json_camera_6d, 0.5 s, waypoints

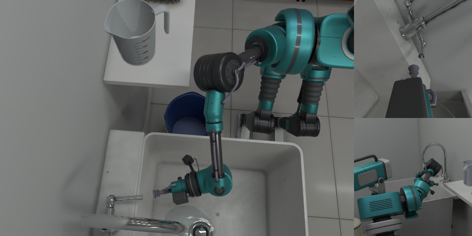R -63 210 847, -95 28 16, -29 -55 -78, 40. Camera 1767, 0 -36 -93
{"arm": {"position": [-0.063, 0.210, 0.847], "rotation": [0.129, 0.788, -0.602, -0.290, -0.550, -0.783], "gripper": 0.040}}

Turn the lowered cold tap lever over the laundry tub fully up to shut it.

{"arm": {"position": [-0.068, 0.214, 0.852], "rotation": [0.149, 0.787, -0.598, -0.289, -0.544, -0.788], "gripper": 0.040}}
